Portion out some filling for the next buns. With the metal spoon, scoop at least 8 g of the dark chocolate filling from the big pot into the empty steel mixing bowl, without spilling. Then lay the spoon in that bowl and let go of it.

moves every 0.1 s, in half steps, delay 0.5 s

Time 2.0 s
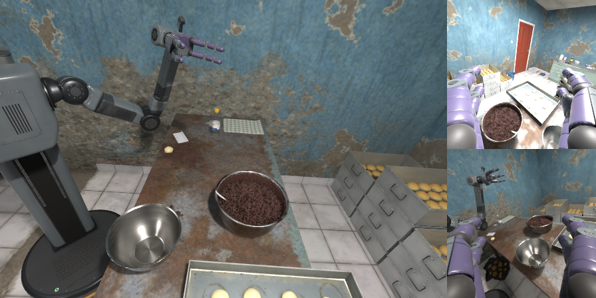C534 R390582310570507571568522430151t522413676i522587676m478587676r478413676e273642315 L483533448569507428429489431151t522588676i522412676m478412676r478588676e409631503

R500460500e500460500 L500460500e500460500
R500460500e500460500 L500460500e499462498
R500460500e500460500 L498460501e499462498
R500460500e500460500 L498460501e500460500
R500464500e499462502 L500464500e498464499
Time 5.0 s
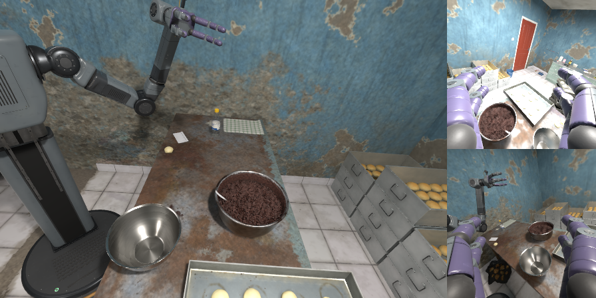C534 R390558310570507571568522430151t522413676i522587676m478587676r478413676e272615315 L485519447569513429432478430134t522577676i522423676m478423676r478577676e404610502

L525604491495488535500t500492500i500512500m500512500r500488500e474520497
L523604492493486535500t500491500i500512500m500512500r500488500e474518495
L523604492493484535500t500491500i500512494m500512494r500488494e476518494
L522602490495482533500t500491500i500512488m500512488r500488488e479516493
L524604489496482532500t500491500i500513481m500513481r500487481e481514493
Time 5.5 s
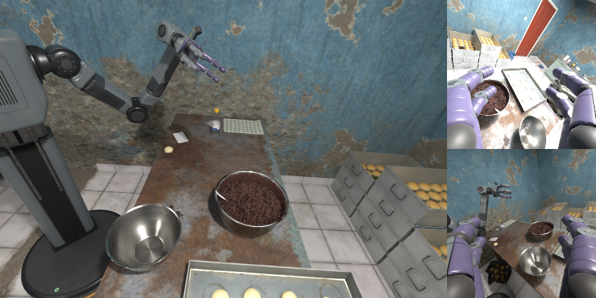C534 R390558310570507571568522430151t522413676i522587676m478587676r478413676e272615315 L492548445568531433450453427109t522567676i522439676m478439676r478561676e395619499

R499498498 L524602489496482530500t500489494i500507488m500507488r500493488e485512492
L524604489496480530500t500488489i500503492m500503492r500497492e487510491
L523604492496480530500t500488484i500501497m500501497r500499497e491510490
L523602492496478530500t500489489i500502498m500502498r500498498e494508487
L524602489496476530500t500489499i500513495m500513495r500487495e498508484
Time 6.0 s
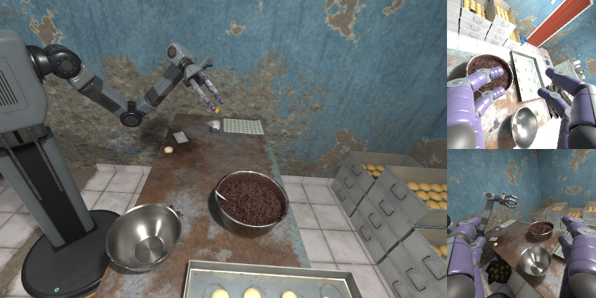C534 R390558310570507571568522430151t522413676i522587676m478587676r478413676e272615315 L498577442563549440478437426075t522553676i522459670m478459670r478541670e388625498

L523602487497476528500t500501501i500500499m500500499r500500499e501508483
L522604488497476528500t500500496i500499500m500499500r500501500e503508481
L522604490497476528500t500502493i500494502m500494502r500506502e506506478
L524602489499474525500e508504475
L524602489501472525500e511504472
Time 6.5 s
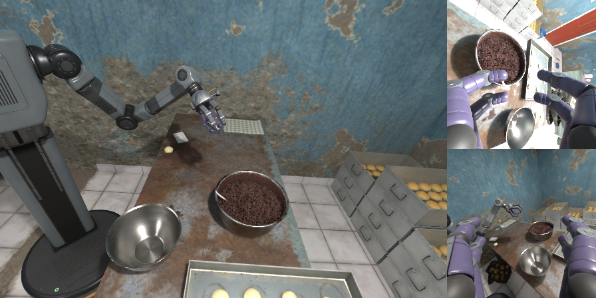C534 R390558310570507571568522430151t522413676i522587676m478587676r478413676e272615315 L505606440557564449512432427048t522534661i522467656m478467656r478533656e384628495

L522602488501472525500e516502475
L521598486500474523500i500499500m500499500r500501500e520492498
L518578489500478516500e521488507
L512554492501484512500e516488506
L505528496e510492506
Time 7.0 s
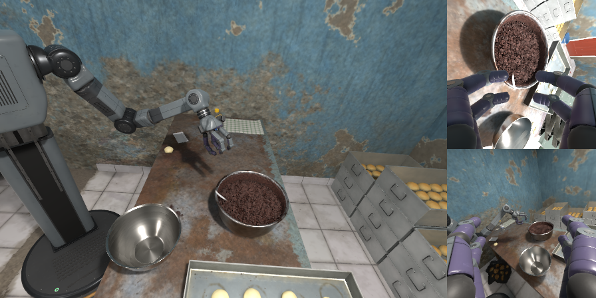C534 R390558310570507571568522430151t522413676i522587676m478587676r478413676e272615315 L511636437549577460545438436044t522532656i522469656m478469656r478531656e386630489

R498500501 L500508500501498502500
hold
hold
hold
hold
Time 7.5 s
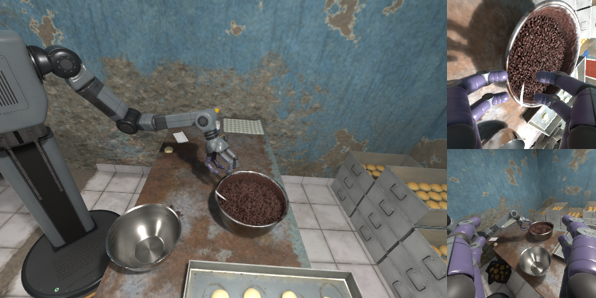C534 R391558310570507571568522430151t522413676i522587676m478587676r478413676e272615315 L516659434541586470569449448046t522532656i522467656m478467656r478533656e391628487

L500522500
L500544500
L500556500
L500554500e487510491
L498550501e487510489
L498540501
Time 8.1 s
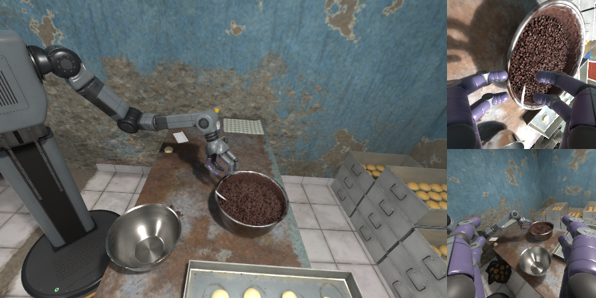C534 R390558310570507571568522430151t522413676i522587676m478587676r478413676e272615315 L516661434540587470570450449046t522532656i522467656m478467656r478533656e391627487

L500522500
hold
L500500500
Lt500495500i500504500m500504500r500496500
Lt500494500i500505500m500505500r500495500
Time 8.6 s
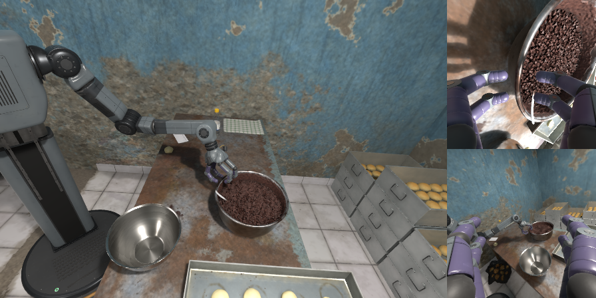C534 R390558310570507571568522430151t522413676i522587676m478587676r478413676e272615315 L516674434540587470570450449046t522532656i522467656m478467656r478533656e388629486

Li500505500m500505500r500495500
Li500505500m500505500r500495500
Lt500499500i500505500m500505500r500495500
Lt500498500i500505500m500505500r500495500
Lt500497500i500505500m500505500r500495500
Lt500497500i500505500m500505500r500495500
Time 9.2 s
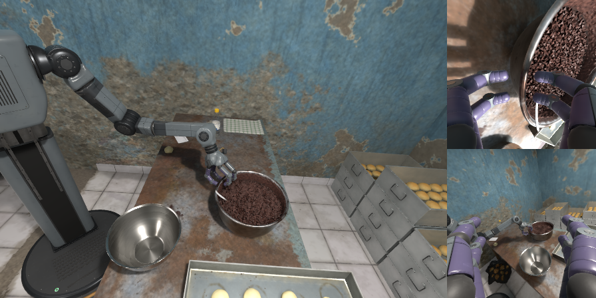C534 R390558310570507571568522430151t522413676i522587676m478587676r478413676e272615315 L516677434540587470570450449039t522528656i522470656m478470656r478530656e388630485

Lt500496500i500505500m500505500r500495500
Lt500496500i500505500m500505500r500495500
Lt500496500i500505500m500505500r500495500
Lt500496500i500505500m500505500r500495500
Lt500496500i500505500m500505500r500495500
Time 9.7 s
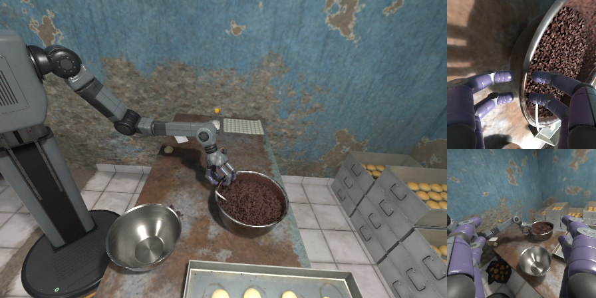C534 R390558310570507571568522430151t522413676i522587676m478587676r478413676e272615315 L516677434540587470570450449028t522525656i522477656m478477656r478523656e388630485

Lt500496500i500505500m500505500r500499500
Lt500496500i500505500m500505500r500501500
Lt500495500i500505500m500505500
Lt500495500i500505500m500505500
Lt500500499i500500499m500500499r500499499
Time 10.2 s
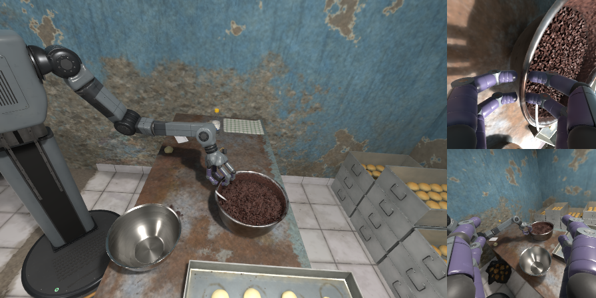C534 R390558310570507571568522430151t522413676i522587676m478587676r478413676e272615315 L516677434540587470570450449015t522519656i522485656m478485656r478516656e388630485

Lt500494495i500510494m500509494r500489494
Lt500487490i500519486m500518487r500479487
L499498502t500483487i500524481m500524482r500474482
L486498510t500483488i500524482m500523483r500475483
L470496521
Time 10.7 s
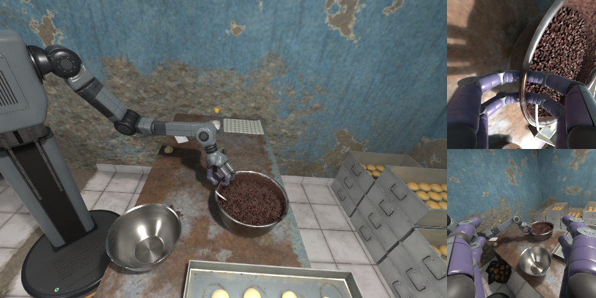C534 R390558310570507571568522430151t522413676i522587676m478587676r478413676e272615315 L516677434540587470570450449003t522513657i522491656m478491656r478516656e388630485

L453496534i500522484m500522484
L441498541m500521485r500474482e440516529
L433498550e432516531
L430500553e429512534
L433500552e429508534
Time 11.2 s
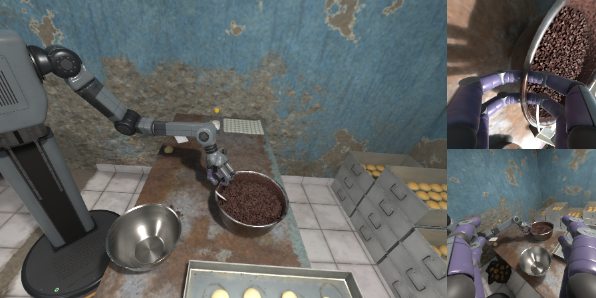C534 R391558310570507571568522430151t522413676i522587676m478587676r478413676e272615315 L515677434540587471570451448001t522513656i522493654m478493654r478514655e388630486

L438500546e431506529
L443500541e434504525
L441500541e434502523
L440500544
L436500547
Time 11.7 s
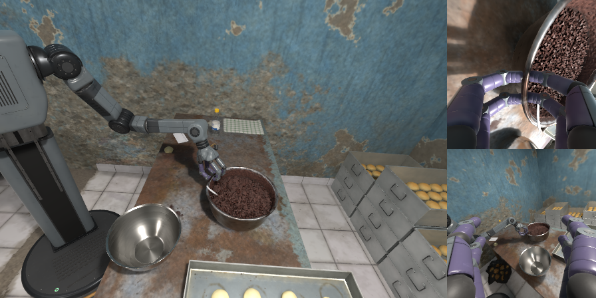C534 R391558310570507571569522431151t522413676i522587676m478587676r478413676e272615315 L503677443539587471570451448000t522515658i522496652m478496652r478516658e375632493

L436500547
L438500544
L441500543e432496511
L443500541
L451500534
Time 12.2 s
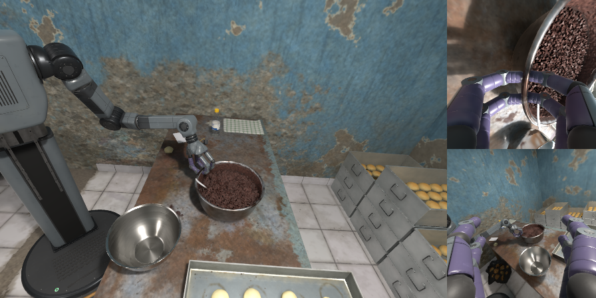C534 R391558309570507571568522430151t522413676i522587676m478587676r478413676e272615315 L489677454540587471570451448000t522515658i522496652m478497652r478516658e361633500

L462500529t500485489i500515490m500514490r500478485
L476500519t500495497i500506497m500505497r500491496
Lt500501500i500499500m500499500r500500501
Lt500502500i500498500m500498500r500501500
Lt500503499i500496500m500496500r500502499
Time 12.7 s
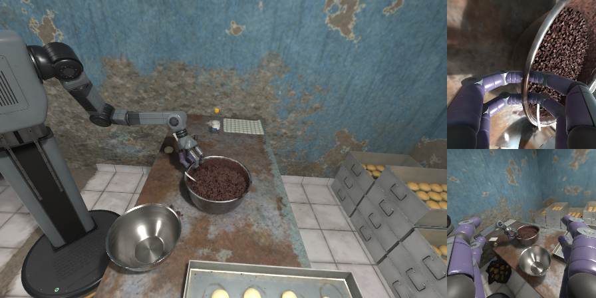C534 R391558310570507571568522430151t522413676i522587676m478587676r478413676e272615315 L475677463540587471570451448000t522515658i522496652m478497652r478516658e345631505

L493500506t500503498i500495500m500495500r500502498
Lt500508497i500484502m500483502r500508497
Lt500516497i500476503m500475503r500517498
Lt500517498i500478503m500478503r500518499
L498500501t500507500r500509499
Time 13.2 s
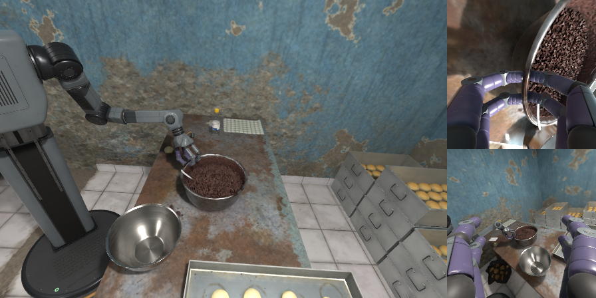C534 R391558310570507571568522430151t522413676i522587676m478587676r478413676e272615315 L471677467540587471570451448003t522518659i522496652m478496652r478519659e341630506

R500500500 L500498500t500499501r500498499
L500482500t500495500
L500464500m500499500
L498448501t500498499
L500440500e510498506
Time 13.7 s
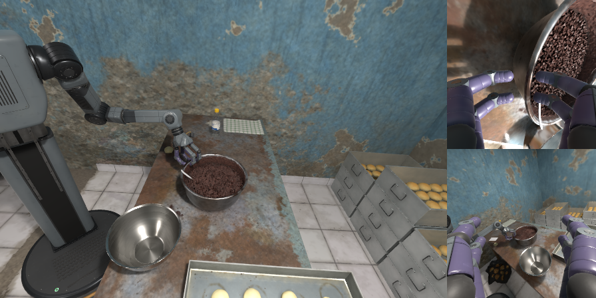C534 R390558310570507571568522430151t522413676i522587676m478587676r478413676e272615315 L471677468540587470570450449047t522537656i522471655m478471655r478537657e340630506

L500446500
L501462498500500500500
R500500500 L500482500
L500494500
hold
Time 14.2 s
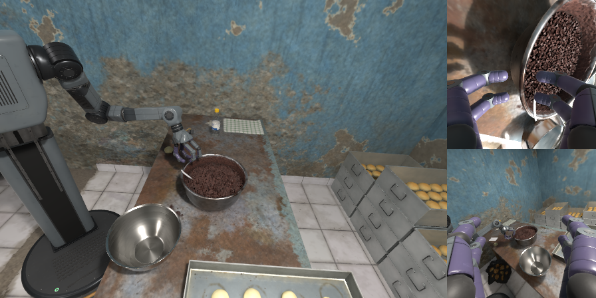C534 R390558310570507571568522430151t522413676i522587676m478587676r478413676e272615315 L470670467540587470570450449046t522533656i522468655m478468656r478534656e341629508

hold
hold
hold
hold
hold
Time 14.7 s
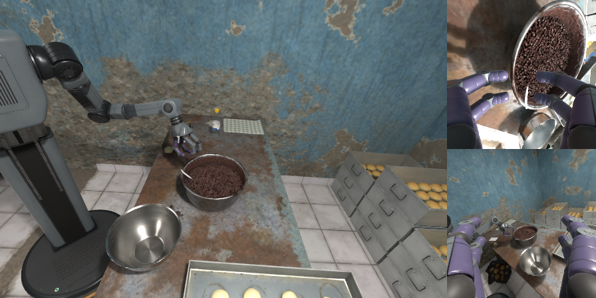C534 R390558310570507571568522430151t522413676i522587676m478587676r478413676e272615315 L470661467540587471570450449045t522533656i522468655m478468656r478533656e343628509

L503496497504506505500t500495500i500505501m500505501r500495500
L508492492507512510500t500489499i500510500m500510500r500489499
L513488486509518516500i500506500m500506500r500489499
L514486482510522522500t500497498i500506497m500506497r500494497
L515482479511524524500t500503500i500503500m500503500r500498500
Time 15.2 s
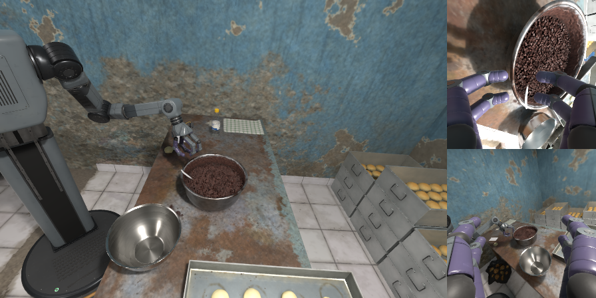C534 R390558310570507571568522430151t522413676i522587676m478587676r478413676e272615315 L470661467540587471570450449045t522533656i522468655m478468656r478533656e343628509

L514482482510524522500t500501501r500499501
L514484482510524522500t500498501
L513484480508524523500t500498499i500503499m500504499r500496499
L515484479506524523500t500492496i500513494m500513494r500487494e587458505
L515486479506526523500t500498500i500503499m500503499r500496499e588444511
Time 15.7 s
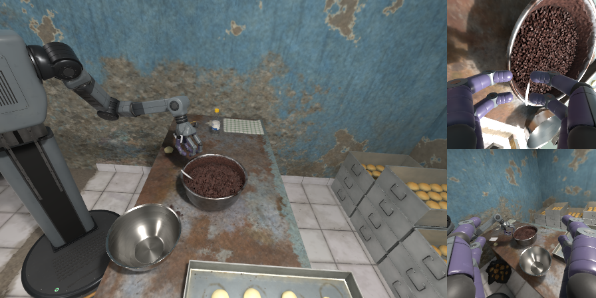C534 R390558310570507571568522430151t522413676i522587676m478587676r478413676e272615315 L472659464524593473567464435028t522524655i522476655m478476655r478523654e362624514

L515486479505526524500i500497502m500497502r500503502e586434511
L513488480503524524500e582432504
L513488480503524524500t500501501e579434495
L513488480503524524500e575448479
L513488478500524523500m500499500e567464465
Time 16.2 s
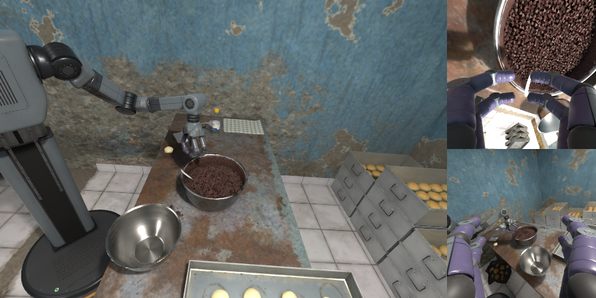C534 R390558310570507571568522430151t522413676i522587676m478587676r478413676e272615315 L475655459500598478557482420021t522522654i522482654m478482654r478518654e380616516

L513490478498524523500e561468458
L511492480498520521500e555470458
L511494480497518519500e546476456
L507498481497516518500e542482455
L506500484498514515500e534486459
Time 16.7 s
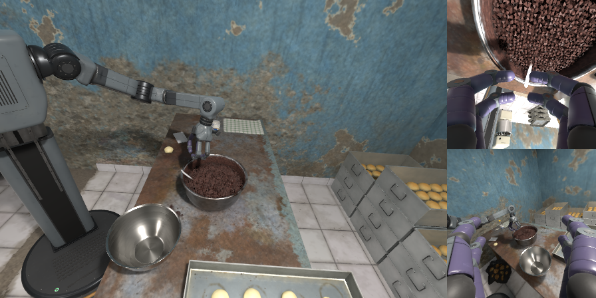C534 R390558310570507571568522430151t522413676i522587676m478587676r478413676e272615315 L478652454473595486539497408023t522521656i522479656m478479656r478521656e403599515

L503502482498514515500e533480462
L503502482498514515500e534468466
L503506489497512513500e533468468
L500512494497510513500e527472470
L498514492497510513500e524474466
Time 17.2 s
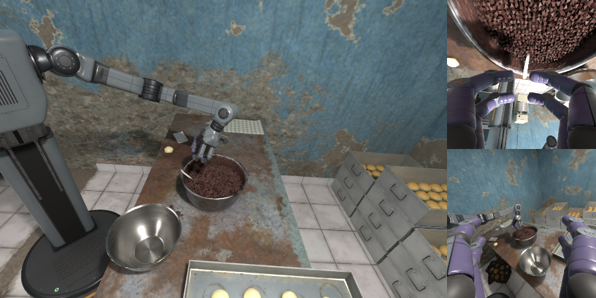C534 R390558310570507571568522430151t522413676i522587676m478587676r478413676e272615315 L480650449452587492520502402023t522521656i522479656m478479656r478521656e417591503

L498512494497510513500e523476463
L496514495497512513500e522478461
L498512501497510511500e518480466
hold
hold
